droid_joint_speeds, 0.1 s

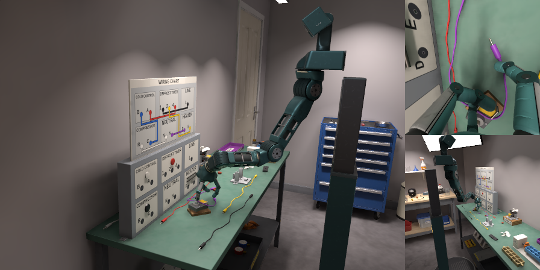R joints -47 26 68 -54 -82 -101, 494 263 897, 22 -13 -97, -84 48 -25, 78, tips 0 30 107, 48 28 153, -48 28 152. Torso joints 775. Base. Camera -62 1586 1504, 38 -90 -21, -92 -40 3

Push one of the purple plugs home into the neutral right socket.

[0.02, 0.03, -0.01, 0.01, 0.00, -0.02, 0.47, 0.000, 0.000, 0.000, 0.000, 0.000, 0.000, -0.012, 0.001, 0.012, 0.000, 0.000, 0.000, 0.00]
